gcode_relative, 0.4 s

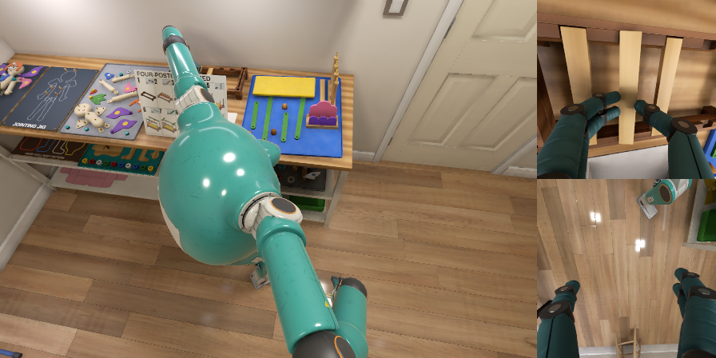R 112 -456 64, 1 1 -100, 64 77 1, 126, tips 0 -75 146, 12 74 147, -12 74 147. L 168 810 69, 17 -13 -98, 74 -64 21, 18, tips 0 19 145, 12 -16 146, -12 -15 146. Base. Camera -80 -458 1024, 22 46 -86, 85 -52 -5

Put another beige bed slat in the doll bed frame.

T2 G91 G1 X-0.5 Y0.5 Z-4.1 A3.0 B4.1 C0.1 S3.0
